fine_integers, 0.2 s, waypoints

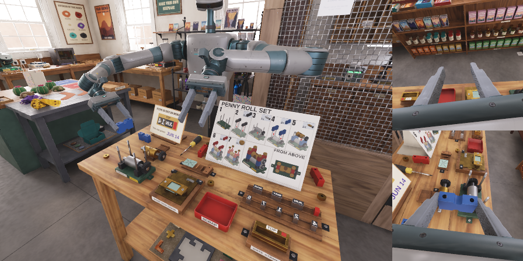R 702 -115 188, 0 75 -66, 100 0 0, 80. L 756 293 319, 82 7 -57, 8 -100 0, 58. Base. Camera 1173 557 538, -76 -46 -46, -51 86 -1
70229,-11453,18815,-17111,-17179,-7753,7961,75621,29262,31865,-27485,-1143,-14348,5837,0,0,0

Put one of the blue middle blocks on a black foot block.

74469,-6887,19032,-17093,-17214,-7831,6939,75600,29301,31836,-27491,-1133,-14352,5837,0,-1,2
